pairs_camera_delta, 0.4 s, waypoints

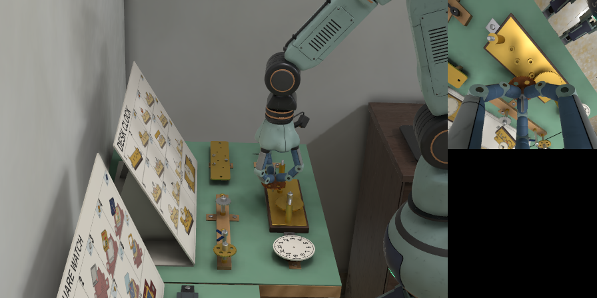R 110 68 1639, -4 88 47, 30 46 -84, 7, tips 0 -11 131, 10 6 132, -10 6 132. Base. Camera 1687, 4 -89 -46

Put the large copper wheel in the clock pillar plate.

position x=+20 y=+3 z=-3 rotation rx=-0.1 ry=+0.1 rz=-0.4 grip=-7 thumb thumb_x=+0 thumb_y=+8 thumb_z=-5 index index_x=-12 index_y=-6 index_z=-9 middle middle_x=+11 middle_y=-7 middle_z=-9 | base forward=+1 left=-1 turn_left=+0.0
